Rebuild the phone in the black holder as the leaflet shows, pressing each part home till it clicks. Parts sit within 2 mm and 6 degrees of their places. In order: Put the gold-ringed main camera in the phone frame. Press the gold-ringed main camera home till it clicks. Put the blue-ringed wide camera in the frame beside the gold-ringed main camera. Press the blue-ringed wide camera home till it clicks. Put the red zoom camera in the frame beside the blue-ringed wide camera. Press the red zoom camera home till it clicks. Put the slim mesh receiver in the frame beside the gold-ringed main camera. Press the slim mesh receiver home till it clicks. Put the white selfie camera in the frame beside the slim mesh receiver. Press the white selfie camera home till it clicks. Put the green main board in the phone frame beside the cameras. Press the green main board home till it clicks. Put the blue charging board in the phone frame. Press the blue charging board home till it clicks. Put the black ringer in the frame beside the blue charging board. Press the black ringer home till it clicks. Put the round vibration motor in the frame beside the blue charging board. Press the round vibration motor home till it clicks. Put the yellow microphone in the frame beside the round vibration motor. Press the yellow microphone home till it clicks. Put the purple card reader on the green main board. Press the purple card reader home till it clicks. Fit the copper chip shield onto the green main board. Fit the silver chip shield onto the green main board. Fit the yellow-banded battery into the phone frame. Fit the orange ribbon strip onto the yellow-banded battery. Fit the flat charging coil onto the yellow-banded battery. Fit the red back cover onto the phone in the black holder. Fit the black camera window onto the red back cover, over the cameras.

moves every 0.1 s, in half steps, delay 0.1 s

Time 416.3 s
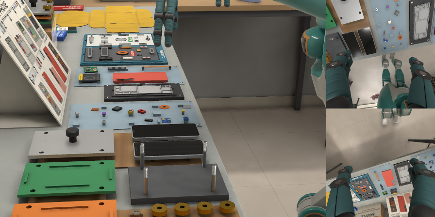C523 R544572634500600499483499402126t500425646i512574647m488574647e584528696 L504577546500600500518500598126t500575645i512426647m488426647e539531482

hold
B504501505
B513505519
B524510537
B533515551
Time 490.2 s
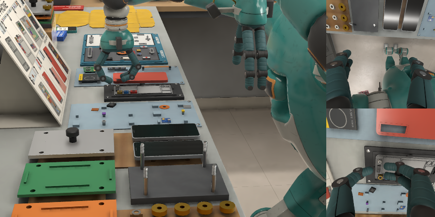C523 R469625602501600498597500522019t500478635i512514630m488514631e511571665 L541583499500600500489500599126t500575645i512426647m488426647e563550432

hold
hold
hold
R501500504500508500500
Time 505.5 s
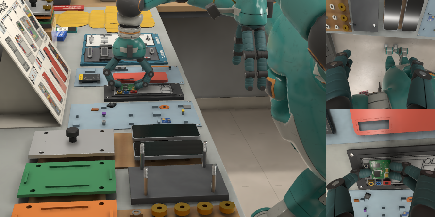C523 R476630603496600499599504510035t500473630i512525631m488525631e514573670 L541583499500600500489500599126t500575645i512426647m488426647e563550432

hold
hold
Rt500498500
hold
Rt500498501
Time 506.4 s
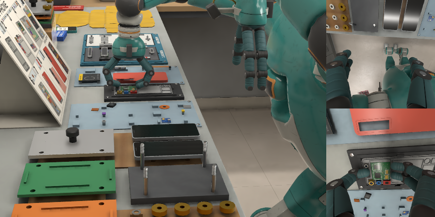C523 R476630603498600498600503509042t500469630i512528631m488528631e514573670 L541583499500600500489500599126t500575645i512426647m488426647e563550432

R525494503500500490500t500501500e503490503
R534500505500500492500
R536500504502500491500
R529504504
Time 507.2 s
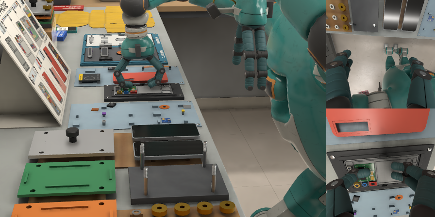C523 R485630604506600499599494509041t500471629i512528631m488529631e515572671 L541583499500600500489500599126t500575645i512426647m488426647e563550432

R500528500
R502528502
R504528501t500497505
Rt500496506i500501500
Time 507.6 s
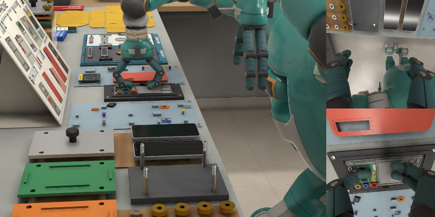C523 R484631603504600499600496509038t500473625i512528631m488529631e515572671 L541583499500600500489500599126t500575645i512426647m488426647e563550432

Rt500495506
Rt500495507
Rt500494508
hold
R504528501t500493509
R506532501t500492510
R506536501t500491510
Rt500490510
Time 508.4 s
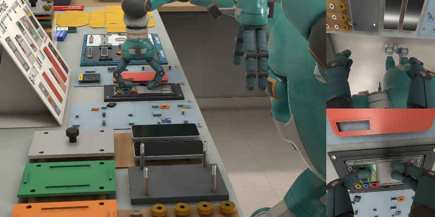C523 R484631603503600499600497509038t500473626i512529630m488529631e515572672 L541583499500600500489500599126t500575645i512426647m488426647e563550432

R507538503t500489511
hold
Rt500488511
Rt500487511
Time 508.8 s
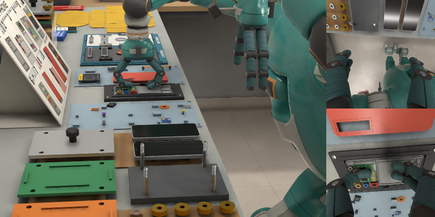C523 R484631603502600498600498509039t500473627i512529631m488529631e515572672 L541583499500600500489500599126t500575645i512426647m488426647e563550432

Rt500486512
R504526501
R504500501t500485511
R500484500
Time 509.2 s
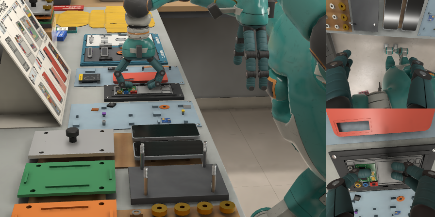C523 R484630603502600499600498509040t500472629i512529631m488529631e516572672 L541583499500600500489500599126t500575645i512426647m488426647e563550432

R494476499501500494500
R486476493500500498500t500493502
R477484487500500502500t500506495e488490482
R472494484501500506500t500511492
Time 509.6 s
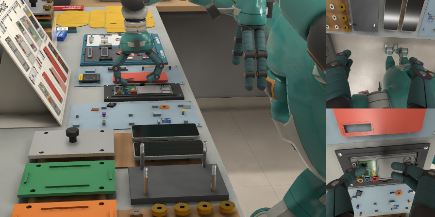C523 R483626603505600499599495509053t500458638i512529631m488529631e515571670 L541583499500600500489500599126t500575645i512426647m488426647e563550432

R472498486499500506500
R477502489499500506500t500506495
R484502493t500502498
R493502495
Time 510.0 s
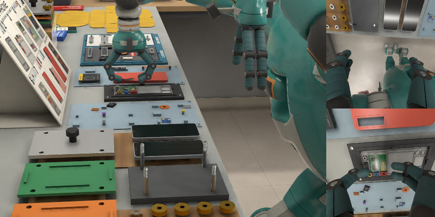C523 R477625600501600499600499509042t500469630i512529631m488529631e512570667 L541583499500600500489500599126t500575645i512426647m488426647e563550432

hold
hold
R500500500
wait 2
R506500501499500496500
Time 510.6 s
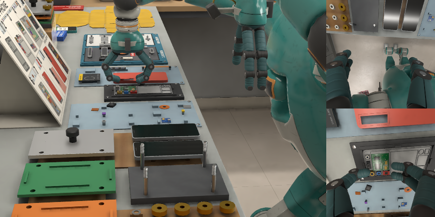C523 R476625599500600499600500509042t500470630i512529631m488529631e511570666 L541583499500600500489500599126t500575645i512426647m488426647e563550432

R513500503500500492500
R522500505501500485500
R528500508502500481500
R530500508502498479500
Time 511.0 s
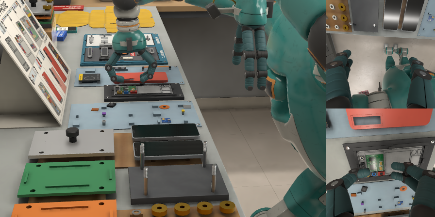C523 R480625600508600499599492509042t500470630i512529631m488529631e511571666 L541583499500600500489500599126t500575645i512426647m488426647e563550432

R530500508502498479500
R532500507504500479500
R530500508504500479500
R526500507502500481500
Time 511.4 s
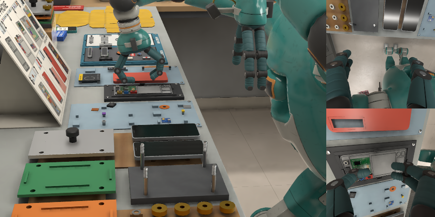C523 R488625602524597501597476509042t500470630i512529631m488529631e511572666 L541583499500600500489500599126t500575645i512426647m488426647e563550432

R520500506501500485500
R511506504
R502512502
R500512500
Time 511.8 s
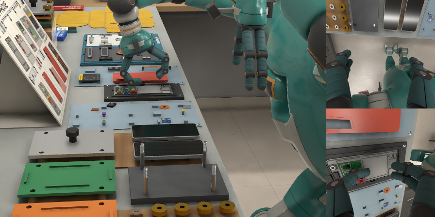C523 R491625603532595502594468509042t500470630i512529631m488529631e511573666 L541583499500600500489500599126t500575645i512426647m488426647e563550432

R500510500
R500506500
hold
R500504498
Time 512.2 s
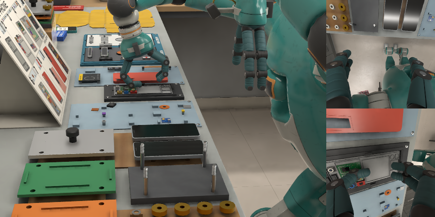C523 R491627603532595502594468509042t500470630i512529631m488529631e511574666 L541583499500600500489500599126t500575645i512426647m488426647e563550432

R500506500e500498500
R500504502e500494498
R501504504
R501504506
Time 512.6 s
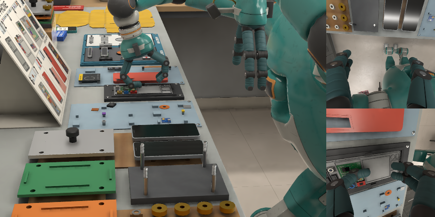C523 R491627603531595502594469509041t500470629i512529631m488529631e511573666 L541583499500600500489500599126t500575645i512426647m488426647e563550432

R501504506
R501504506
R501504506
hold
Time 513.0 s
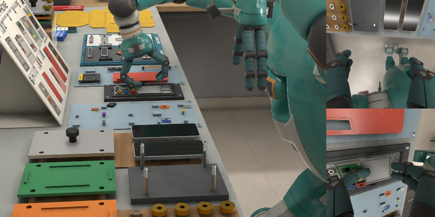C523 R491628604531595502595469510041t500470629i512529631m488529631e512573667 L541583499500600500489500599126t500575645i512426647m488426647e563550432

hold
hold
R501504504
R499504506
R499504506
